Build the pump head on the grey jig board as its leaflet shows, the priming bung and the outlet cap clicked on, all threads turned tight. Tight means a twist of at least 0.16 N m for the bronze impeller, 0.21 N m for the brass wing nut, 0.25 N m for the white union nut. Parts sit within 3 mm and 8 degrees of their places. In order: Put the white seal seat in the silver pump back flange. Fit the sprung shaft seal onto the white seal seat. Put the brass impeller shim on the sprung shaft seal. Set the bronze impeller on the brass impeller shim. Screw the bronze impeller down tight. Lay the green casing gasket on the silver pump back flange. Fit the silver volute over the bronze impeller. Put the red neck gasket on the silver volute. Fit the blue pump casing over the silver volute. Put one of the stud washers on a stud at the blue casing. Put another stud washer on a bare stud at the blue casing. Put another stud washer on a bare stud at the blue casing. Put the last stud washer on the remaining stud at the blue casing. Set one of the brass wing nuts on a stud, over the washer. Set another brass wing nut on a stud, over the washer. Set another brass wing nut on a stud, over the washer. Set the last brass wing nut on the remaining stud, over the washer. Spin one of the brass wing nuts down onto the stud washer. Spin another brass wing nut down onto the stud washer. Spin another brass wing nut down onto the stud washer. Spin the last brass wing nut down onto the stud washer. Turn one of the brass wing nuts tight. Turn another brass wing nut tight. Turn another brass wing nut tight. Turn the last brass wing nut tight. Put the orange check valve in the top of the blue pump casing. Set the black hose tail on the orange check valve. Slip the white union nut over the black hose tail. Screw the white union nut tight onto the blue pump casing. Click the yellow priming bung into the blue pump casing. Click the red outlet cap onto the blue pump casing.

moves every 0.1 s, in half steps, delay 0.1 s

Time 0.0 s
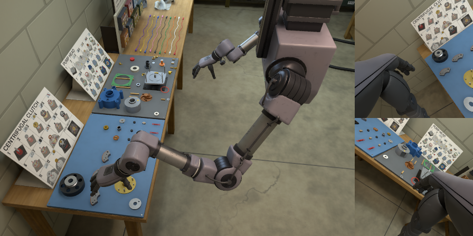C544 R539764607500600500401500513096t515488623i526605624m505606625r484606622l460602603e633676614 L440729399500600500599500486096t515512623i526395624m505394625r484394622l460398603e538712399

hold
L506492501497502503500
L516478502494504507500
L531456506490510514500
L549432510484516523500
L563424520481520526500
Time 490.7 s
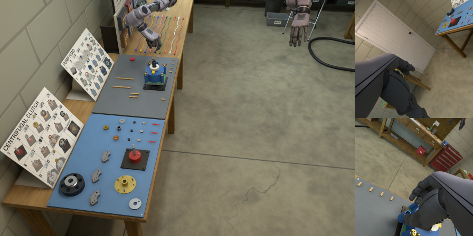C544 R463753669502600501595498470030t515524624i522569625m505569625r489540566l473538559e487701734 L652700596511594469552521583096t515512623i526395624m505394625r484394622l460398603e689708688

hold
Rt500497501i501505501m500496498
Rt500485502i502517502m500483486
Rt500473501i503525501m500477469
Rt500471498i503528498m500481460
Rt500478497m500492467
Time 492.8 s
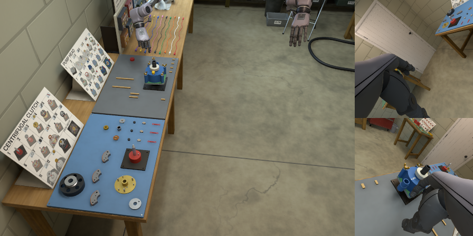C544 R448764682502600500529499404031t515514625i523579626m505543575r489540566l473538559e480698769 L652700596511594469552521583096t515512623i526395624m505394625r484394622l460398603e689708688

R465526532500570502500t500503500
R465526532500570502500t500506499i499493499m500500499
R467528531500568502500t500501500i500499500
R467528531500568502500t499500500i500501500
R465528530500568502500t500499500
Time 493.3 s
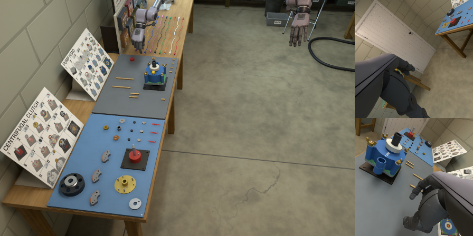C544 R438771691501600499460500409026t515518624i523574626m505543574r489540566l473538559e487701781 L652700596511594469552521583096t515512623i526395624m505394625r484394622l460398603e689708688

R465528532500568502500
R465528532501570502500
R465526532501568502500
R465526530501568502500
R465528530501568502500
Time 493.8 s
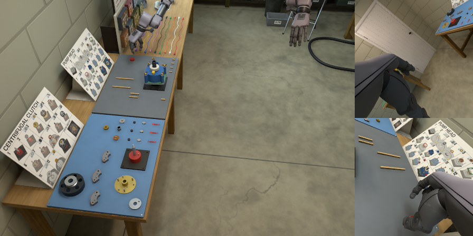C544 R429778699500600499417500445026t515518624i523575626m505543574r489540566l473538559e493707779 L652700596511594469552521583096t515512623i526395624m505394625r484394622l460398603e689708688

R465528530501570502500
R465526530502568500500
R470524527502560500500
R478518521502546500500
R486512515502530500500
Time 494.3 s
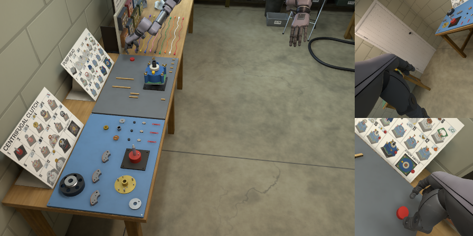C544 R420785708500600500400500504026t515518624i523575626m505543574r489540566l473538559e497713766 L652700596511594469552521583096t515512623i526395624m505394625r484394622l460398603e689708688

R492506506501516502500
hold
hold
hold
R500516502
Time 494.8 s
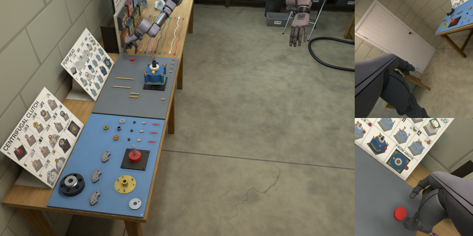C544 R419786708499600500401499511026t515518624i523575626m505543574r489540566l473538559e497713763 L652700596511594469552521583096t515512623i526395624m505394625r484394622l460398603e689708688

R500534502
R500550500
R500554498
R502542500
R502524500500500500500
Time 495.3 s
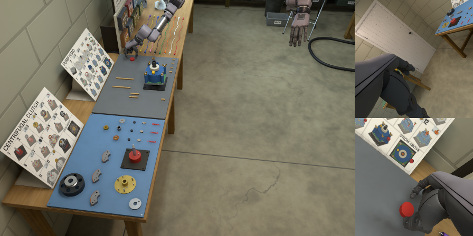C544 R419797708500600500401500511026t515518624i523575626m505543574r489540566l473538559e500715755 L652700596511594469552521583096t515512623i526395624m505394625r484394622l460398603e689708688

R500510500
hold
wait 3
Rt500503500i500497500
Rt500505500i500495500
hold
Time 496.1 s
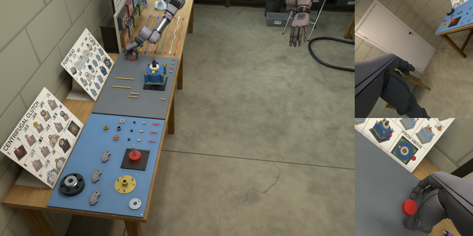C544 R419799708500600500401500511023t515520624i523572626m505543574r489540566l473538559e500715754 L652700596511594469552521583096t515512623i526395624m505394625r484394622l460398603e689708688

Rt500504500i500495500
Rt500503500i500495500
Rt500503500i500495500
Rt499500500i500499500
Rt501511498i499490497m500500499r500500499l500500499
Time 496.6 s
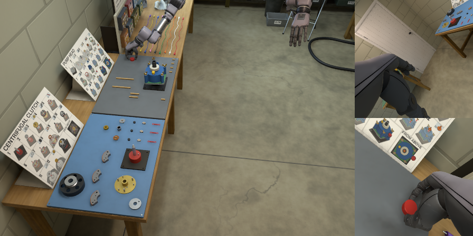C544 R419798708500600500401500511017t515523624i522568626m505543574r489540566l473538559e500715754 L652700596511594469552521583096t515512623i526395624m505394625r484394622l460398603e689708688

Rt502521494i498480493m500500497r500500497l500500497
Rt503528491i498474489m500500497
Rm500500497r500500497l500500498
Rt505527491i498473489m500500497r500500497l500500498
Rt507527491m500500497l500500498
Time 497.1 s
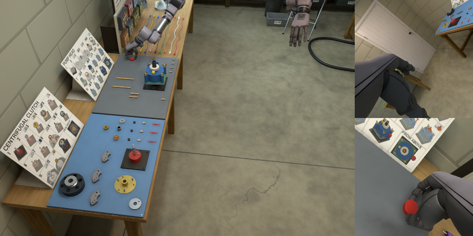C544 R419798709500600500401500511013t512526624i522566625m505543570r489540562l473538556e500715754 L652700596511594469552521583096t515512623i526395624m505394625r484394622l460398603e689708688

Rm500500497r500500497l500500498
hold
R500498500t507527491m500500497r500501497l500501498
R500494500
R503484497
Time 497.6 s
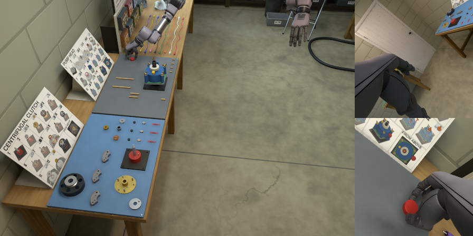C544 R419798708500600500401500511014t513526624i522566625m505544565r488541558l473538553e500715754 L652700596511594469552521583096t515512623i526395624m505394625r484394622l460398603e689708688

R512470486500504500500m500501498r500501499l500501498
R528460470500508500500
R550456451500510500500
R564458436500514498500
R573458426500516498500
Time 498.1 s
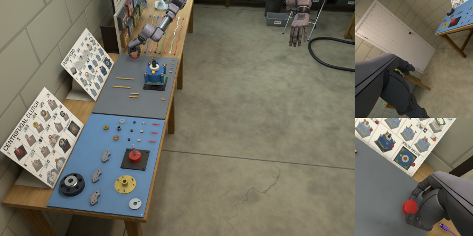C544 R429788699500600500402500519014t513526624i522566625m505545563r488542556l472540551e504717755 L652700596511594469552521583096t515512623i526395624m505394625r484394622l460398603e689708688

R576458420500516500500
R576460422500516500500
R574460422500516498500t508528491r500501499l500501500
R574458420500516498500
R576460422500518500500
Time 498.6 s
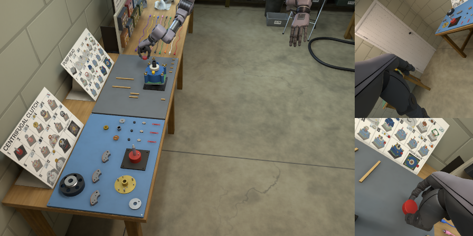C544 R447777680500600500405500532014t515526624i522566625m505545563r488543556l472540551e514720742 L652700596511594469552521583096t515512623i526395624m505394625r484394622l460398603e689708688

R576460422500518500500
R568468429500514498500
R557480440500512498500
R541496459500510500500t504528490
R522508479
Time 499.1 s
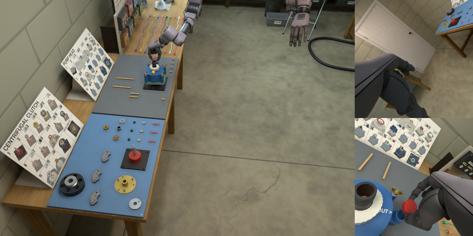C544 R465769661500600500411500545015t516526624i522566625m505545563r488543555l472540551e526718723 L652700596511594469552521583096t515512623i526395624m505394625r484394622l460398603e689708688

R506510493
R500506498
hold
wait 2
R500502502
R500506502
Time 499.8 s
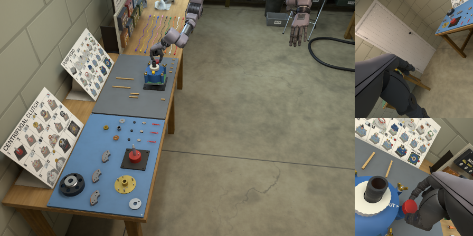C544 R467771659500600500411500546014t515526624i522566625m505545563r488543555l472540551e528717720 L652700596511594469552521583096t515512623i526395624m505394625r484394622l460398603e689708688

R500510502
R500510500
R500510500
R500510500
R500512500
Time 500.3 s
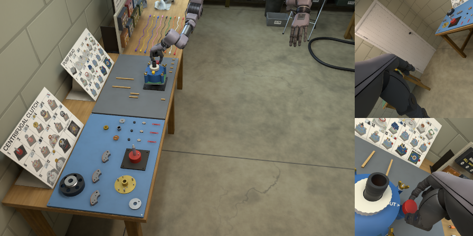C544 R467773660500600500411500546014t515526624i522566625m505545563r488543555l472540551e528717720 L652700596511594469552521583096t515512623i526395624m505394625r484394622l460398603e689708688

R500512500
R500510500
R502512500
R502514500
R502516500
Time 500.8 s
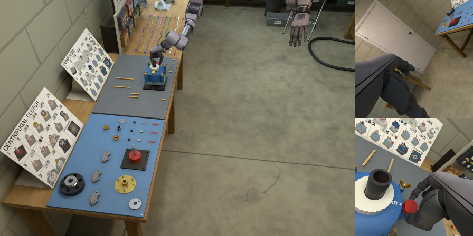C544 R466775659500600499411500546014t514526624i522566625m505545563r488543555l472540551e528717719 L652700596511594469552521583096t515512623i526395624m505394625r484394622l460398603e689708688

R501516502
R502500500
Rt504527491
hold
hold
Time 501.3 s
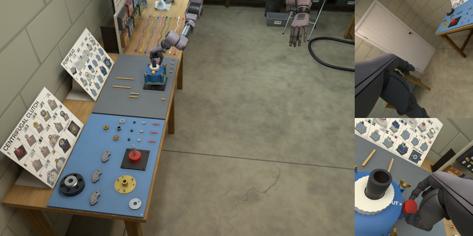C544 R466775659500600500411500546014t513526624i522566625m505545563r488543555l472540551e528716719 L652701596511594469552521583096t515512623i526395624m505394625r484394622l460398603e689708688

hold
hold
R503502503500500498500
R503500505
hold
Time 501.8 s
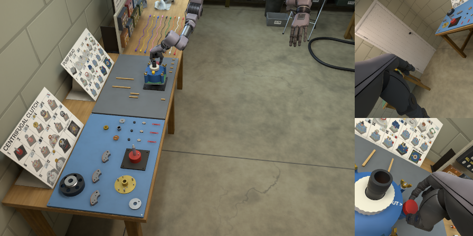C544 R466775659500600500412500547014t512526624i522566625m505545563r488543555l472540551e528717719 L652700596511594469552521583096t515512623i526395624m505394625r484394622l460398603e689708688

R503502503
R503506503
R503510503
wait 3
R503506505500500498500
hold
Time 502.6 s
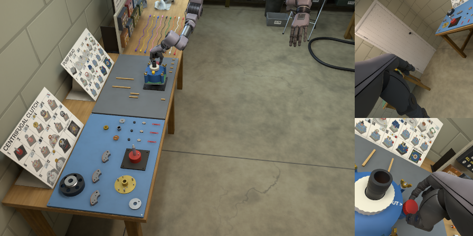C544 R466775659500600499412500547014t512526624i522566625m505545563r488543555l472540551e528716719 L652700596511594469552521583096t515512623i526395624m505394625r484394622l460398603e689708688

Rt507527491
R503506503
hold
R502500500500500500500
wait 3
Rt505523493i498476491
Rt502510498i499490497
Rt500499500i500501500
hold
